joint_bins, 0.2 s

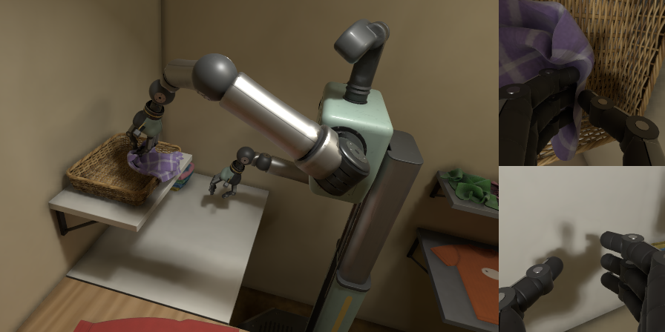R joints -15 1 -1 116 -6 -77 5, 468 -224 924, 41 2 -91, 91 4 41, 36, tips 0 -28 145, 23 26 146, 0 26 147, -23 26 147. L joints 120 7 -126 79 -57 12 -17, 697 52 1239, 40 0 -92, 92 -1 40, 0, tips 0 5 144, 23 -11 147, 0 -12 149, -23 -11 147. Torso joints 927. Base. Camera 181 936 1833, 12 -84 -53, -97 -22 13

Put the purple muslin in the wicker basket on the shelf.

128 128 128 128 128 128 128 74 128 128 128 128 128 128 128 128 128 128 128 128 126 127 127 125 129 128 127 0 128 128 128 128 128 128 128 128 128 128 128 128 128 128 128 128
